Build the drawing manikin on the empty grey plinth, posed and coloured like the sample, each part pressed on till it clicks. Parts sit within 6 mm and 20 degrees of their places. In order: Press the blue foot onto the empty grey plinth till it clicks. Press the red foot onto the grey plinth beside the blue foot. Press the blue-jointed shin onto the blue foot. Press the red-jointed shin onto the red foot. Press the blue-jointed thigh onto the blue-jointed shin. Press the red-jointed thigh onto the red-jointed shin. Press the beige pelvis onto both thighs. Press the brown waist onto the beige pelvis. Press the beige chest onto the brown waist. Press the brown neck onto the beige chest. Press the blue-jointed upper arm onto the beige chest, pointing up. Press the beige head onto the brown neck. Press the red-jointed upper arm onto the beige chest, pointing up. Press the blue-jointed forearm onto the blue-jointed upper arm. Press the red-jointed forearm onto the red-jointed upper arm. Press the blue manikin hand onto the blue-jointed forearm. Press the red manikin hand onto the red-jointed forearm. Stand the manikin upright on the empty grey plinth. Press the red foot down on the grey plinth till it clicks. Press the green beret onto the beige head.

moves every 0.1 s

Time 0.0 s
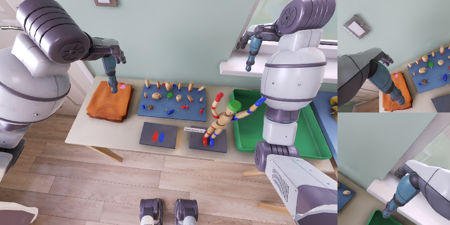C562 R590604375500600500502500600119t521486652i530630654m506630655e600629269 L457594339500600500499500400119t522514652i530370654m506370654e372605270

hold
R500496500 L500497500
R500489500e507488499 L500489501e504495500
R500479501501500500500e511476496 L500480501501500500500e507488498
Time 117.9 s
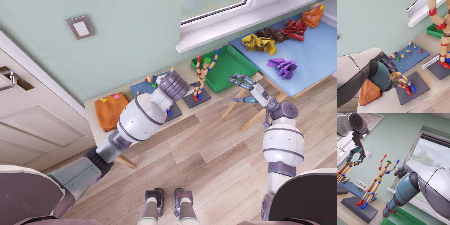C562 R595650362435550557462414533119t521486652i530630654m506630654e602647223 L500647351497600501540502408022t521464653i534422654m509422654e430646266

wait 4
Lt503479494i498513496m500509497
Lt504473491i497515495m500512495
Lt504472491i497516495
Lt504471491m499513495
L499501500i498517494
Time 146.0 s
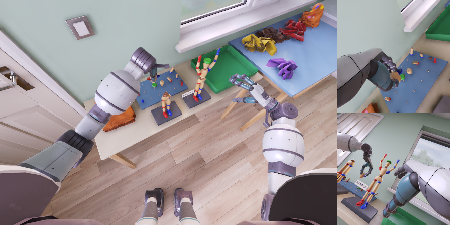C562 R595650362435550557462413533119t521486652i530630654m506630654e602647223 L482654391501600502508502400022t522465653i534422654m508423654e412634280

L519464461499501500500e501501500
L519464461
L519465460498502501500
L520465460
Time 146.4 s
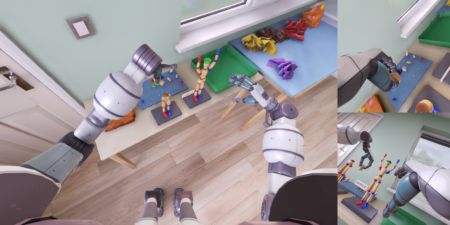C562 R595650362435550557462414533119t521486652i530630654m506630654e602647223 L489641377501600502508502400022t522465653i534422654m508423654e412635279

L520467459
L519471461499501500500
L517476465
L512484474e508500504
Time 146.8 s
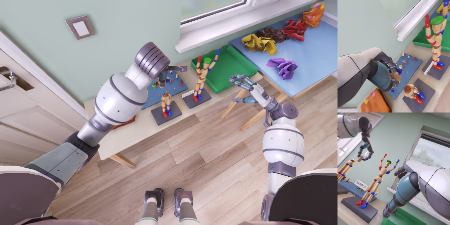C562 R595650362435550557462414533119t521486652i530630654m506630654e602647223 L497627359501600502506502400022t521465653i534422654m508423654e417636279

L508492483
L504497492
Lt502486496i499506498m500507497
hold
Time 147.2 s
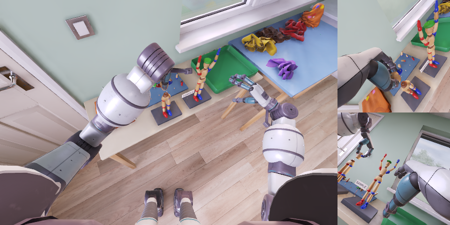C562 R595651362435550557462414533119t521486652i530630654m506630654e602647223 L499625354501600501506501400023t522465653i534421654m508422654e418636280

hold
hold
L500500499
L501501498499498500500
L502501497499496500500
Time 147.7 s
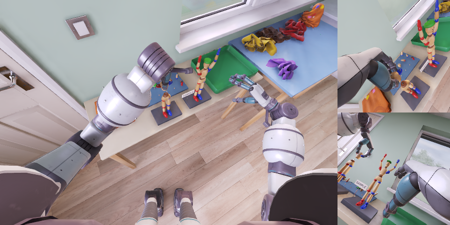C562 R595650362435550557462414533119t521486652i530630654m506630654e602647223 L499625354501600500507500400023t522465653i534421654m509422654e419636280

L503502496499495501500
L503502495499495501500
L503502495499494501500
L503502496499494501500e501496507
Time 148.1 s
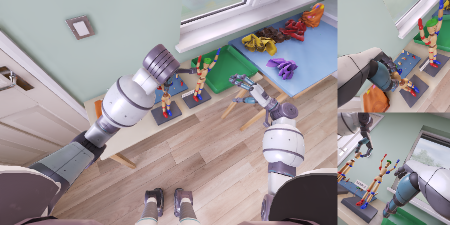C562 R595650362435550557462414533119t521486652i530630654m506630654e602647223 L500626352500600499514499401023t522465653i534421654m509422654e422637280

L503503497499494501500e487486517
L501504499499496501500t501485496i498507498e481483519
L499506500t501483496i498508498m500509497e487490509
L499505500t502480495i498509498e495498501
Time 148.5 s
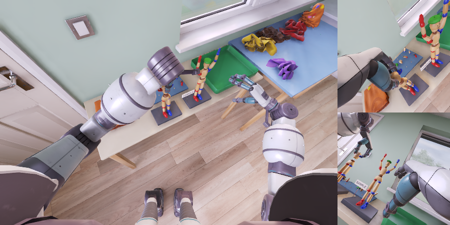C562 R595651362435550557462414533119t521486652i530630654m506630654e602647223 L501628351499600498520498402023t522465653i533421654m509422654e417632285

L501503499t502482495e499501498
L501503499t501486496i499507498m500508497e499501498
L500503500
L499503500
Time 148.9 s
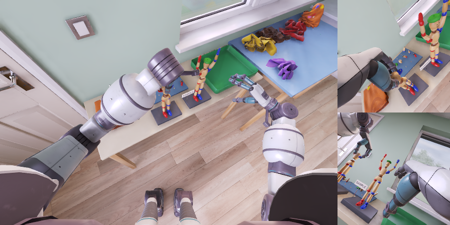C562 R595650362435550557462414533119t521486652i530630654m506630654e602647223 L501629351499600498520498402023t522465653i533421654m510422655e417632285

L500504500
L500504500
L500504500
L500505500
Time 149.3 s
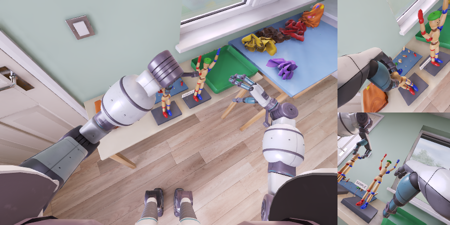C562 R595651362435550557462414533119t521486652i530630654m506630654e602647223 L501631351499600497520498402023t522465653i534421654m510422655e416633284

L500504500
L500503500
Lt502483496i499507498m499508497
Lt502481495i499508498m499509496
L500500500t502479494i499509498m499510496
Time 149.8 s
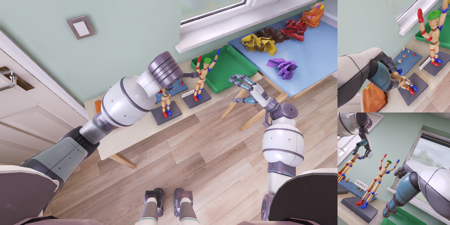C562 R595651362435550557462414533119t521486652i530630654m506630654e602647223 L501632351499600498520498402023t522465653i534421654m509423654e416633284

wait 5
Lt502480494
Lt502478494i498510497m499511496
L500501500
L500503500
L500505500t503475492i498512496m500513494
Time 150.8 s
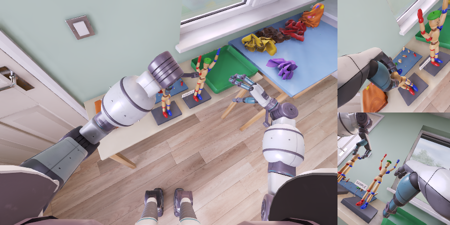C562 R595650362435550557462414533119t521486652i530630654m506630654e602647223 L501632351499600498520498402022t521465653i534422655m509423654e416633284

L500506500t503472491i498513496m500514494
L500508500t504469489i498515495m499515493
L500510500
L499511500
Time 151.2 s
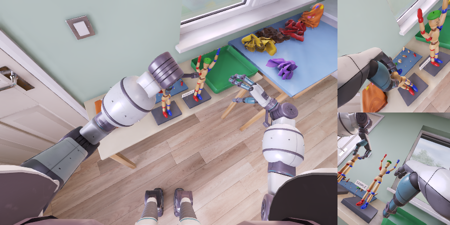C562 R595651362435550557462414533119t521486652i530630654m506630654e602647224 L501632352499600498520498402021t522464653i534422654m509423654e416633284

L499512500t503469489
hold
R500501501 L500501501500500500500
hold
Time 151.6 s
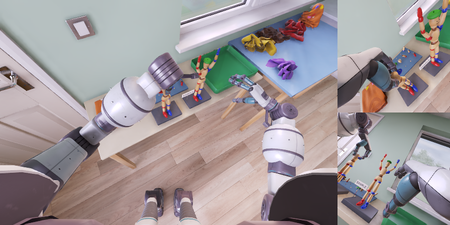C562 R595651362435550557462414533119t521486652i530630654m506630654e602647223 L501632352499600498520498402021t522464653i534422654m508423653e416634283

L500501501
L499501500499500500500
hold
R500500500
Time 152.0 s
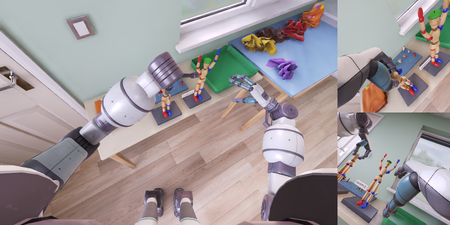C562 R595651362435550557462414533119t521486652i530630654m506630654e602647223 L501632352499600498520498402021t522464653i534422654m508423653e416634283

Lt502473491i498513496m500512495
L500501499t501489497i499505498m500505498
Lt500501500i500499500m499500500
Lm499500500
Li500499500m500499500
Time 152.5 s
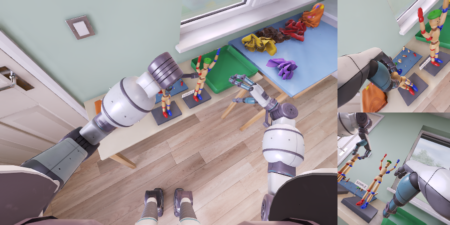C562 R595651362435550557462414533119t521486652i530630654m506630654e602647223 L501632351499600498520498402025t522467653i534421654m508422654e416634283

Lt500500499i500499500
Lt500501500i500498500m500498500
L500501500t500505500i500493500m500493500
Lt499508500i500492500m501489500
Lt499505500m501493500
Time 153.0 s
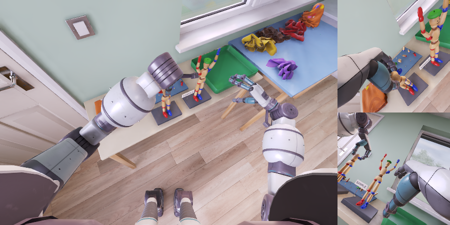C562 R595651362435550557462414533119t521486652i530630654m506630654e602647223 L501632351499600498520498402033t522470653i534416654m508417654e416634283

Lt499501500
hold
Lm500500501
L500497500
L500493500
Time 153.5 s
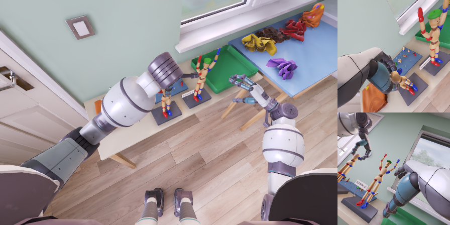C562 R595651362435550557462414533119t521486652i530630654m506630654e602647223 L501632351499600498520498402041t521473653i534412654m509411655e416634283

L500487500
L502482501e491481523
L501481501e474462538
L499485501e471459537
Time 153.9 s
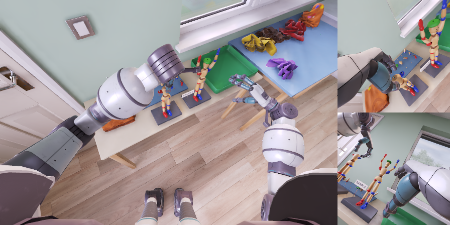C562 R595651362435550557462413533119t521486652i530630654m506630654e601647223 L501625352499600499520499402041t521473653i534412654m509412655e412626292

L498491501e481472523
Le492487511
hold
hold
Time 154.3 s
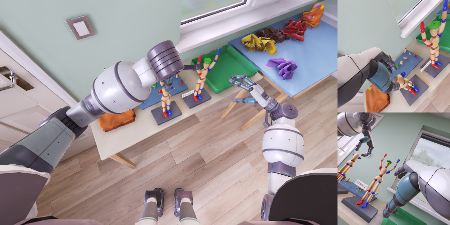C562 R595651362435550557462414533119t521486652i530630654m506630654e602647223 L501623352499600498520498402041t521473653i534412654m509412655e408619298

hold
Li499499501
Lt500507502i498490503m499509495
Lt500521502i495476502m498523478
